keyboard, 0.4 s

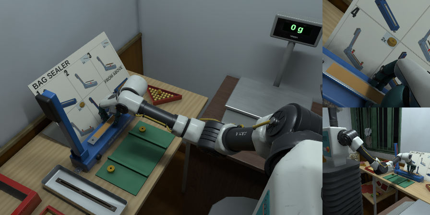R -194 793 755, -4 100 0, -88 -3 48, 25, tips 16 27 124, 24 68 125, 6 68 125, -10 43 56, -22 42 50. Base. Camera 1722, 0 69 72, 100 0 0

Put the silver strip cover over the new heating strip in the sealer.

> z12 thumb -1 -18 3 index 1 12 1 middle 0 12 2 ring 0 -1 2 little 0 0 2
